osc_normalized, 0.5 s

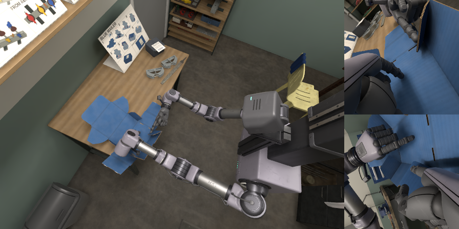R 518 -83 929, -42 76 51, 37 65 -66, 0, tips 33 78 96, 31 145 95, 5 40 64, -11 38 59, -27 35 56. L 663 34 835, 9 -3 -100, 3 100 -3, 68, tips 15 11 122, 25 -100 126, 5 -44 74, -11 -40 66, -27 -37 59. Base. Camera 442 306 1940, 3 -43 -90, -95 -29 10

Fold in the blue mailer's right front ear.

[0.020, -0.432, 0.116, -0.004, 0.006, -0.071, 0.98, 0.000, 0.000, 0.000, -0.002, -0.002, 0.005, 0.000, 0.000, 0.000, 0.000, 0.000, 0.000, 0.000, 0.000, 0.000, 0.000, 0.000, 0.000, 0.000, 0.000, 0.000, -0.11, 0.000, 0.000, 0.000, 0.000, 0.000, 0.000, 0.000, 0.000, 0.000, 0.000, 0.000, 0.000, 0.000, 0.000, 0.000, 0.000, 0.000, 0.000]
